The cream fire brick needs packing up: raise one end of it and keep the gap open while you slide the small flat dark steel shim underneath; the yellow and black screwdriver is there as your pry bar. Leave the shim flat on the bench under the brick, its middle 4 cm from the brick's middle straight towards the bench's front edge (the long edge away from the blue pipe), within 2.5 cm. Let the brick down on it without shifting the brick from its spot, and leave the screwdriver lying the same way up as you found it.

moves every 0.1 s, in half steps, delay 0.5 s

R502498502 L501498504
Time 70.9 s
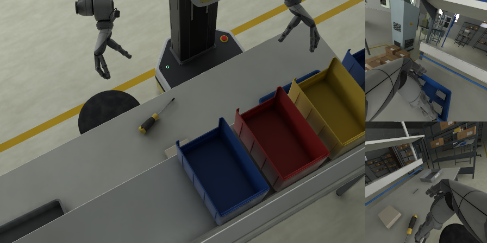C566 R430908488558562447433499426104t509490633i525612635m507613635r489613631e395922606 L601892503473567431405492529103t509510633i525388635m507387635r489387631e666854582

hold
R506498501500498498500
R511496498501498496500
R519496495501496492500e490490488
R528494492502494488500e486484484
R536494490505492485500e483480477
R543492487507490481500e478478470
R549494486510488477500e477476464 L500500502
R555494485510488473500e476472460
R561494486515488472500e475468453
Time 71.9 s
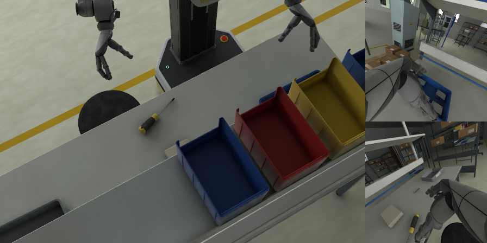C566 R432908487560560448434502425104t509490633i525612635m507613635r489613631e394921604 L602892503473567431405492529103t509510633i525388635m507387635r489387631e666854582

R567494487519488469500e474462447
R571494487522488467500e477458440
R575498488526490466500e475452439
R577502488532492465500e479448428
R579504490538494464500e482446424
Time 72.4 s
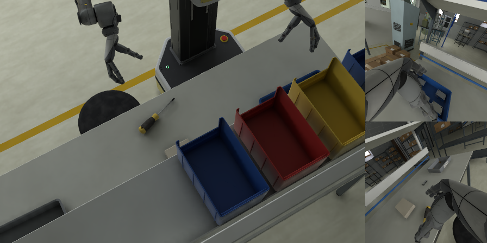C566 R444906483575551458443518420104t509490633i525612635m507613635r489613631e389915596 L601892503474567431405492529103t509510633i525388635m507387635r489387631e666854582

R579506490544496465500e485440419
R579512490550498466500e490434413
R576520492556502469500e496434410
R574526492561508471500e503428405
R570534491567512476500e510426400
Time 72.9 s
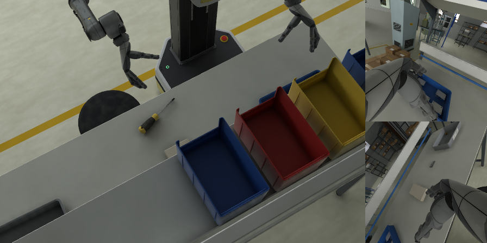C566 R463905480591534475460550423104t509490633i525612635m507613635r489613631e383904581 L601893503474567431405492529103t509510633i525388635m507387635r489387631e666854582

R564544490570518481500e518422402
R557552489573526488500e528418399
R549564488574532494500e539416399
R541574486575538500500e549420397
R529586484574544508500
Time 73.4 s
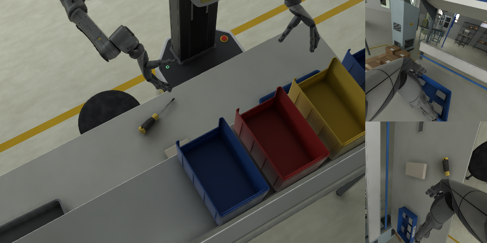C566 R484909477598513485481588456104t509490633i525612635m507613635r489613631e380888559 L601892503474567431405492529103t509510633i525388635m507387635r489387631e666854582

R515586480573554512500
R516554464567568501500
R526492441552576480500
R527444423536576463500e510496485
R517430418529576458500e494512499
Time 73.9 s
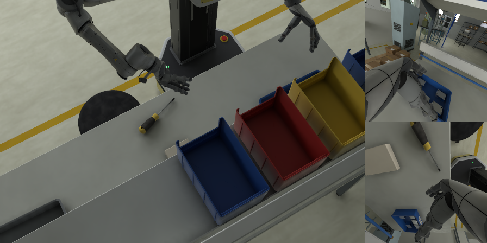C566 R497924472594516470490597522104t509490633i525612635m507613635r489613631e388868534 L601893503474567431404492529103t509510633i525388635m507387635r489387631e666854582

R503438419531576458500
R490452423537578459500
R479470432541576462500
R473486441540572468500
R472496449534564475500
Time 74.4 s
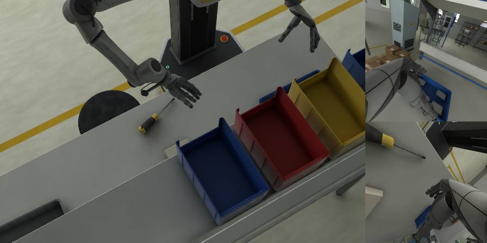C566 R502932458570533436527570566104t509490633i525612635m507613635r489613631e400856518 L602893503474567431405492529103t509510633i525388635m507387635r489387631e666854582

R477504456523548483500e494542489
R483512465513534494500e494554485
R493524479512524502500e499556480
R506532491515516507500e509550471
R516542503518508511500e518546464
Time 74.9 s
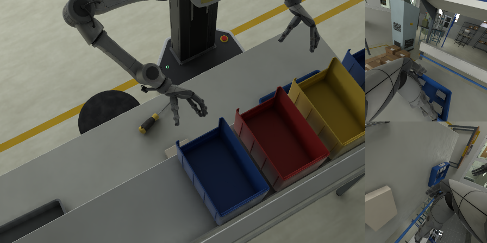C566 R498923437529542414584532544104t509490633i525612635m506613635r489613631e399859517 L601892503474567431405492529103t509510633i525388635m507387635r489387631e666854582

R520546513519500517500e520538463
R519548521518492525500e524530461
R503546521512480540500e526516462
R478548513503468557500e530504462
R459540505499458567500e532492465
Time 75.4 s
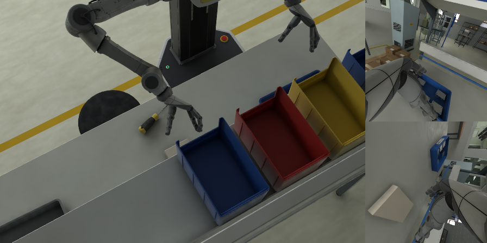C566 R493929428505556417595522521104t509490633i525612635m506613635r489613631e399869513 L601892503474567431405492529103t509510633i525388635m507387635r489387631e666854582

R450534508501452567500e525490472
R449524512506450564500e525488474
R451518516512448561500e525488474
R452514519517446557500e524486476
R454506521520446552500e526482478
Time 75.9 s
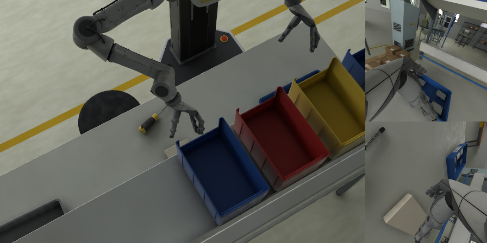C566 R493942431495565424582546534104t509490633i525612635m506613635r489613631e405874504 L601892503474567431405492529103t509510633i525388635m507387635r489387631e666854582

R458500524523448546500e526478480
R459494526526452543500e523480481
R461490526528454539500e523482481
R463488526531456535500e521484483
R465484527532458529500e521484485
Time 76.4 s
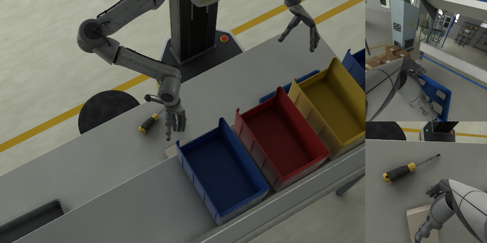C566 R480950435495567426523573564104t509490633i525612635m506613635r489613631e411870498 L601892503474567431405492529103t509510633i525388635m507387635r489387631e666854582

R468484525530462525500e516484488
R472482524529466523500e516486488
R474482524527470521500e518484489
R476480522526474516500e516488490
R480482521524478514500e513488492
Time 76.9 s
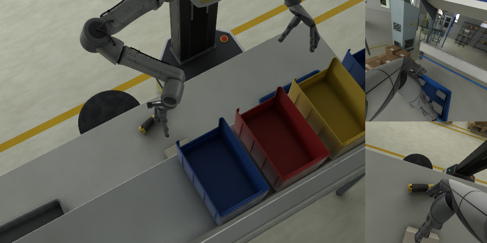C566 R470950442498582442467554577104t509490633i525612635m506613635r489613631e415864495 L601892503474567431405492529103t509510633i525388635m507387635r489387631e666854582

R483484519522480512500e511492492
R485484516519484509500e509496493
R488486512515488507500e509496493
R492490511511492506500e509494493
R495492507507494505500
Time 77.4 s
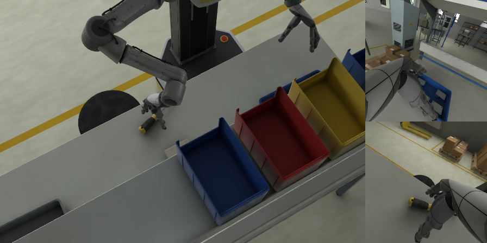C566 R462946450496594467434523572104t509490633i525612635m506613635r489613631e418858494 L601892503474567431405492529103t509510633i525388635m507387635r489387631e666854582

R499494506504496503500
R499496504
hold
hold
hold
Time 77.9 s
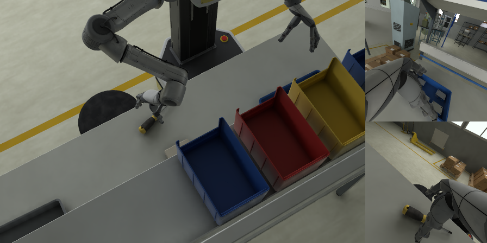C566 R458943453494598480425509566104t509490633i525612635m506613635r489613631e419856493 L601892503474567431405492529103t509510633i525388635m507387635r489387631e666854582

hold
hold
R501496504
hold
R501496504
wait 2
R500504502t500502501i500498501m500497500r500498500
R500510502t501506501i500494501m500494500r500494500
R500512502t501508500i500491500m500491500r500491500
R500514500t502509500i500493499m500490500r500490500
R500518500t502509500i500495498m500490500r500490500
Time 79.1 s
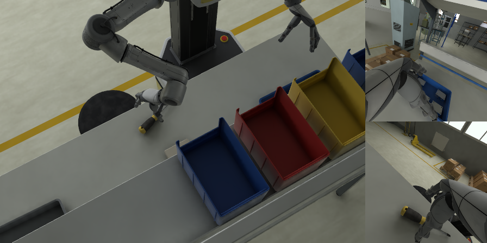C566 R458942454493598481424507564104t509490633i525612635m506613635r489613631e419856493 L601892503473567431405492529103t509510633i525388635m507387635r489387631e666854582

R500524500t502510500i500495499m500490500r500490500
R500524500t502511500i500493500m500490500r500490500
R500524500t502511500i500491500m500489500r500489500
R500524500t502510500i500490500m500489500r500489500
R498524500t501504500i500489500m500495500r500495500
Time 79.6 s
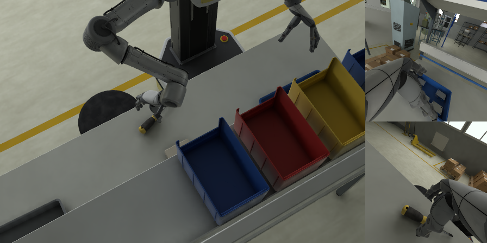C566 R458946453493598481424507564084t510501634i525601636m506601635r489602631e420857493 L601892503473567431405492529103t509510633i525388635m507387635r489387631e666854582

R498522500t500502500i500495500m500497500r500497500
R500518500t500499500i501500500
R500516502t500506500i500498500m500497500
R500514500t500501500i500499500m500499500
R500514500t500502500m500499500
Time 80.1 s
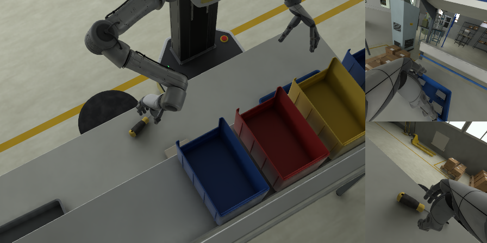C566 R458953453493598481424507564053t513517634i525588635m506584635r489585631e421860491 L601892503473567431405492529103t509510633i525388635m507387635r489387631e666854582

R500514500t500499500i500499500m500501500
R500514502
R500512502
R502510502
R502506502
